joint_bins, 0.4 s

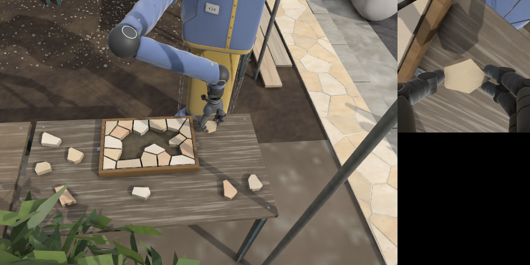R joints 94 15 -118 124 -64 -12 61, 507 27 71, 0 2 -100, -70 71 1, 62, tips 0 -42 176, 15 42 178, -15 42 178. Torso joints 765. Base. Camera 1590 -15 1369, -62 -1 -79, -12 99 9

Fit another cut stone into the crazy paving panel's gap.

133 156 134 128 130 133 157 79 128 128 128 128 128 128 128 128 128 128 128 128 128
